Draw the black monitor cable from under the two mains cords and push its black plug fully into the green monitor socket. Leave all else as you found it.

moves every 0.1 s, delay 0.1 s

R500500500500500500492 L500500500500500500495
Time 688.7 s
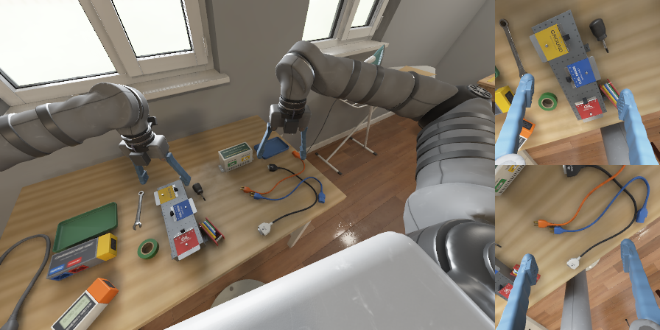C548 R526594345500600500600500498124e607544331 L434606326500600500600500499124e371546271

R504504501500499500500 L506502498500502500500
R511511502500497500476 L515505496500505500485
R522523505500494500500 L530510492500510500500
R532533507500490500474 L545515489500515500490
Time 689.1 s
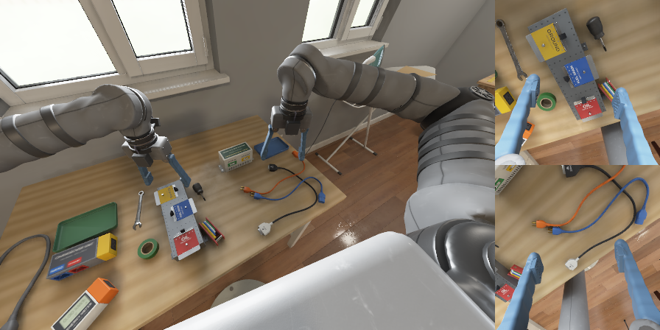C548 R528596345500600500600500500100e608544330 L436607326500600500600500495109e372546272

R539541509500488500500 L555519486500518500500
R544545509500487500481 L561520484500520500489e533517530
R545546510500487500500 L562521483500521500500e536519531
R546546510500487500481 L562521483500521500490e540521530
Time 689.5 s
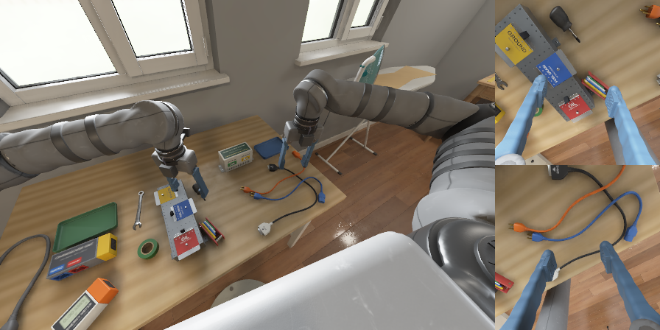C548 R541610349500600500599500514065e618549322 L455613321500600500597500475088e380550280

R545546510501487500500 L562521483500521499500
R545547510501486500482 L562521484500521499490
R541542509501488500500 L556519485500519499500
R533534507501490500500 L547516488500516500500
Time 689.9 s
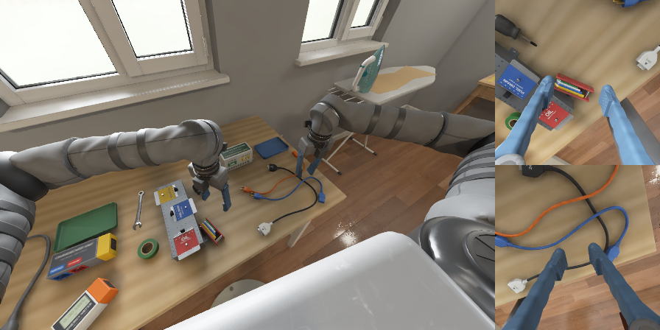C548 R556626352500600499595500530032e627553312 L476620316500600500587500451069e394556291

R526526506501492500500 L538513490500513499500e532515513
R522522505501493500494e506496491 L534512491500511499495e529516510
R519519505500495500500e503488495 L534514491500511499500e529518509
R515515504500496500500e501482499 L536517490500512500500e532519508
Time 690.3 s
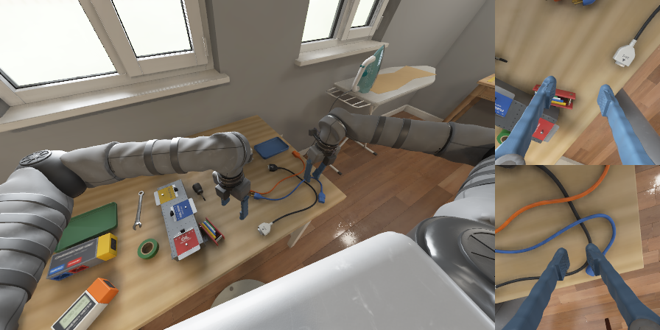C548 R565636355500600500592500539026e631554306 L490625313500600500579500438064e407561296

R512512503500496500500e499480502 L537519490501513500497
R509508502e499484501 L542523489500514500500
L545526488501515499500
L542525489500514499500
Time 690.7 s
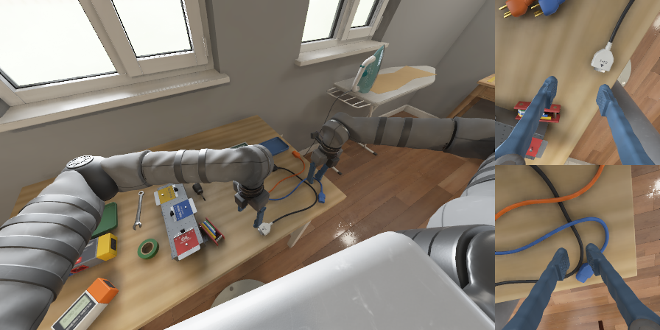C548 R569639356500600500590501543026e631548306 L503632309499600500568500427061e418568299

L533520491500511499500
L520512495
L510506497501503499500
hold
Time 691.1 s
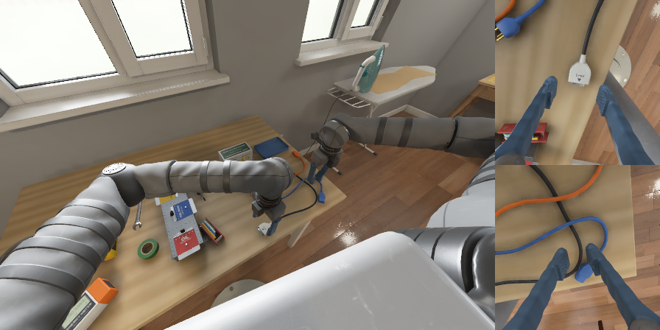C548 R569640356500600500590500543026e631547306 L513638307500600499559500419061e430574300

hold
L499500500500500500500
hold
hold
R500511500500498499497 L501510501500499500497
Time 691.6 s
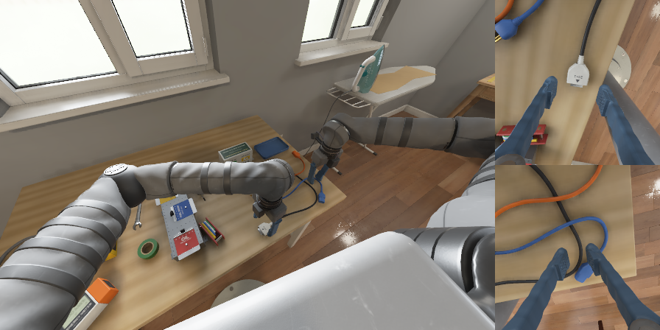C548 R569640356500600500590500543026e631547306 L514639307500600500558500419061e430575300

R500522500500495499500e494498509 L502521501
R500531500500495499500e492501511 L502530501
R500532501501496500500e493505510 L501531501
R500528500e496509506 L500527501500500500500
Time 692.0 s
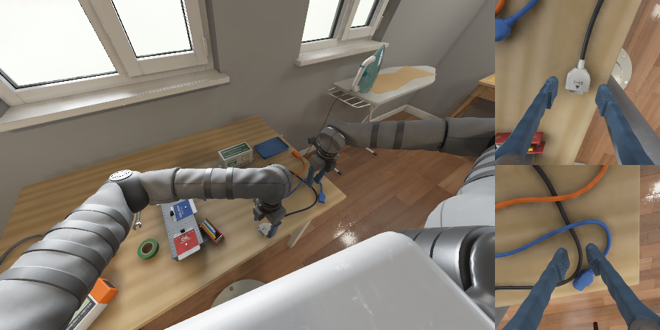C548 R569647356501600500588500547024e629547309 L514645307500600500559500419058e431579299

R500521500e497508504 L500520500
R500512500e499506502 L500512500
hold
hold
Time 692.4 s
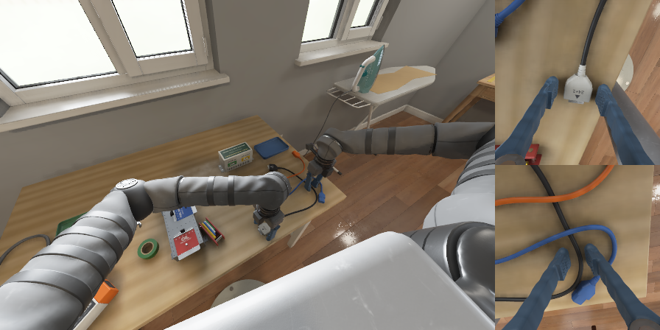C548 R569653356500600500588499548023e628549311 L514652307500600500559500419058e432584297

R500503500500500500477 L500500501500500500460
L500499500500500500460
L500499500500500500460
L500500500
L500500500500500500460
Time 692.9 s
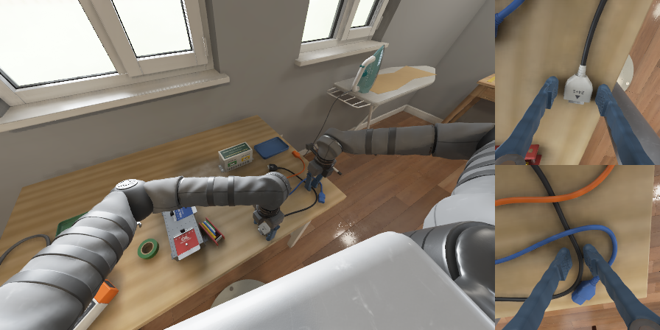C548 R569653356500600500588499548008e628550311 L514652307500600500559500419054e432585297

R501501500 L500500500500500500490
L500500500500500500490
L500500500500500500490
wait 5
R500500495500503500500 L500499500
R498499489500506500500 L499498500
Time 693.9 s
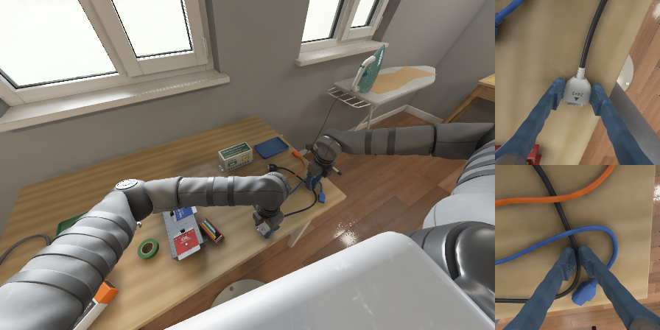C548 R569654356500600500588500548005e628550311 L514652307500600500559500419038e431585297

R496498480499510500500e507506490 L498496499
R493497475500512500500 L496495499
R492496470500515500500 L496494499
R491495468500516500500 L496494498
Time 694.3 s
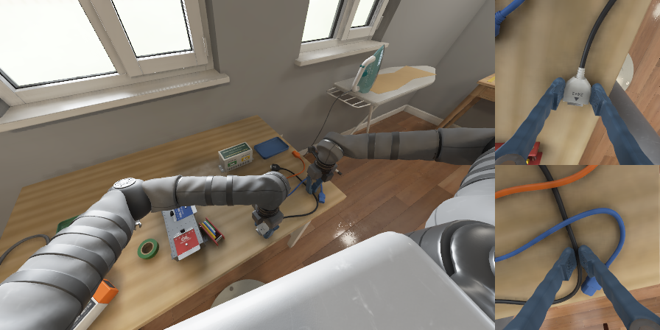C548 R568653349500600500593499538005e630551308 L513651307500600500559500419038e431584297

R492494467499516500500 L496493498e495498500
R492493467498514500500 L494491497500501500500
R494490468495510500500 L492487497500503500500
R496485469493507500500 L489482497500505500500
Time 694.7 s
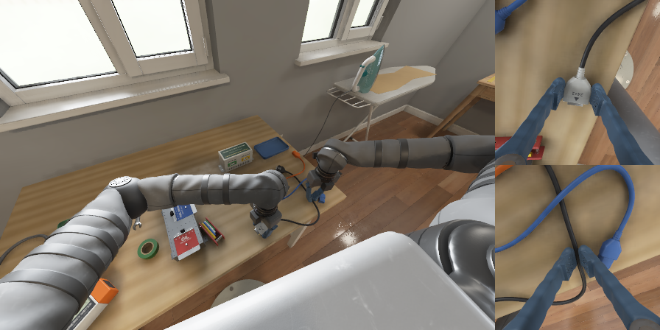C548 R565651338501600500598499521005e633552304 L512648306500600500558500419038e429583297

R498479474491503499500 L489478498500506500500
R499474480490502498500 L489475499500506500500
R499467491489501498500 L491472501500505500500
R500461501489500498500 L494470502500504500500e494479505
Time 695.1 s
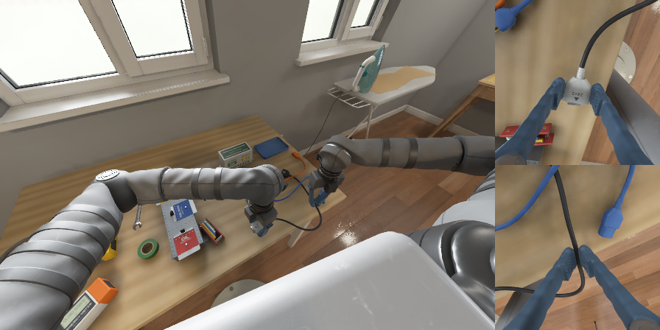C548 R565644330502599490599500517005e634552301 L508641305500600500553500415038e425578298

R501455509489500498500 L496469503500504500500e497478505
R501453513489500498500 L497469504e498477505
R501453514489500498500 L497469504500503501500e499476505
R500455514490500499500 L498470504
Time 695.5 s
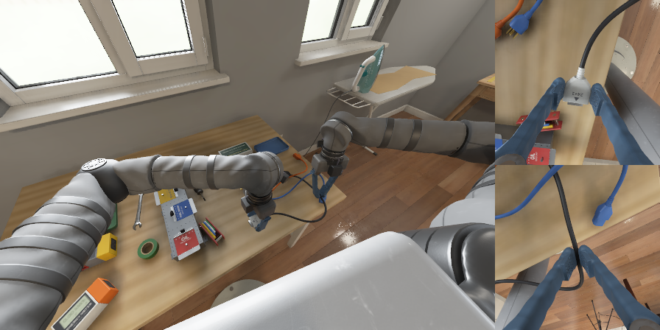C548 R565629332504597478599500516005e633549304 L506630306500600501549500413038e423570300

R500460513493500499500 L499474503499502500500
R499466512496500499500 L499478502
R500472508498500499500 L500482502
R501478503498500499500 L501485500500500500500
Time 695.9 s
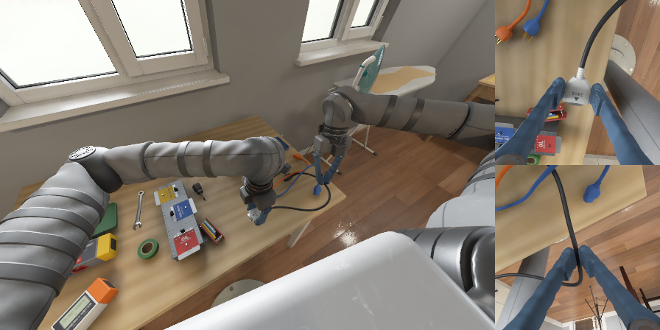C548 R565616336505595470599500516005e630545308 L506622307500600500547500412038e423563301

R504486496 L503489500
R506492489498500500500 L504492500
R507494484497500500500 L504493500
R507493483497500500500 L503493500
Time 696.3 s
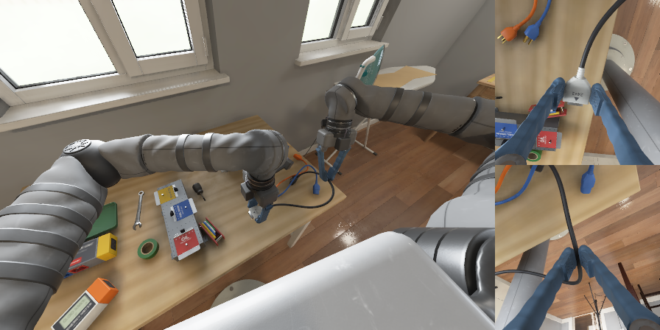C548 R567611335505595468599500517005e630544307 L506618307500600500547500412038e423559302

R506488486497500499500e504493493 L502491500
R504484490497500499500e501482496 L502489500
R502481494497500499500e498473499 L501488500
R501482497e496470500 L501489500
